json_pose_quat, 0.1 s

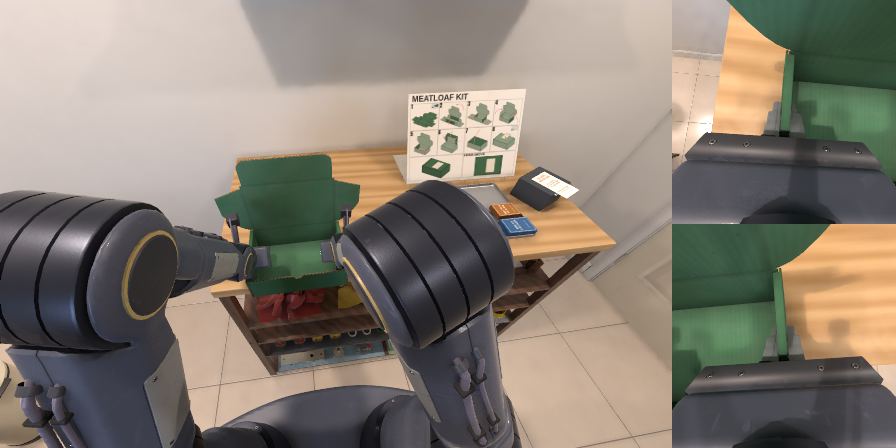R 485 -85 45, 60 0 -80, 0 -100 0, 9. L 491 145 44, 60 0 -80, 1 -100 0, 9. Base. Head -8 47. Camera 51 -11 623, 67 -10 -73, -14 -99 0
{"right": {"position": [0.485, -0.085, 0.045], "rotation": [0.001, 0.948, 0.000, 0.317], "gripper": 0.009}, "left": {"position": [0.491, 0.145, 0.044], "rotation": [0.002, -0.948, -0.002, -0.317], "gripper": 0.009}, "base": [0.000, 0.000, 0.000], "head": [-0.140, 0.821]}

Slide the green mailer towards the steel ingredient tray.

{"right": {"position": [0.485, -0.082, 0.045], "rotation": [-0.001, 0.948, -0.001, 0.317], "gripper": 0.000}, "left": {"position": [0.491, 0.146, 0.044], "rotation": [0.002, -0.948, -0.005, -0.317], "gripper": 0.000}, "base": [0.002, -0.003, 0.000]}
